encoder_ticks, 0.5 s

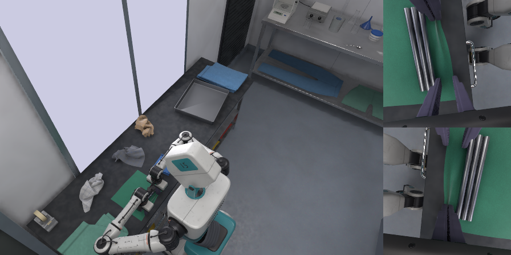R joints 79 17 -88 112 80 -92 3, 338 -11 13, -1 0 -100, 100 4 -1, 2. L joints 74 43 -83 131 76 -94 0, 327 139 15, 4 0 -100, -100 -5 -4, 27. Torso joints 255. Base. Camera -202 532 1639, 33 -53 -78, -81 -58 6
2945,2241,1045,3326,2959,996,2078,2,2890,2534,1099,3537,2915,976,2044,27,255,0,0,2048

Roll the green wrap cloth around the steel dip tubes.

2942,2242,1041,3321,2951,1000,2074,3,2883,2535,1094,3532,2906,982,2038,27,254,0,0,2048
